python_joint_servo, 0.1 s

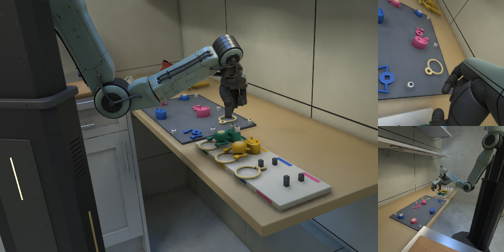R joints 70 11 102 34 -99 -63, 352 -395 79, -2 -2 -100, 100 5 -2, 20, tips 22 29 129, 23 84 131, 8 52 89, -13 48 80. Torso joints 726. Base. Camera -778 -619 493, 89 29 -36, 28 -96 -8
arm.servo_j([1.215, 0.196, 1.788, 0.595, -1.721, -1.096])
arm.gripper.move(0.020)
arm.move_thumb(0.022, 0.029, 0.129)
arm.move_index(0.023, 0.084, 0.131)
arm.move_middle(0.008, 0.052, 0.089)
arm.move_ring(-0.013, 0.048, 0.080)
torso.move(0.726)
base.move(0.000, 0.000, 0.000)

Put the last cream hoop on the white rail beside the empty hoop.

arm.servo_j([1.149, 0.280, 1.668, 0.650, -1.828, -1.288])
arm.move_thumb(0.022, 0.028, 0.129)
arm.move_ring(-0.013, 0.048, 0.079)
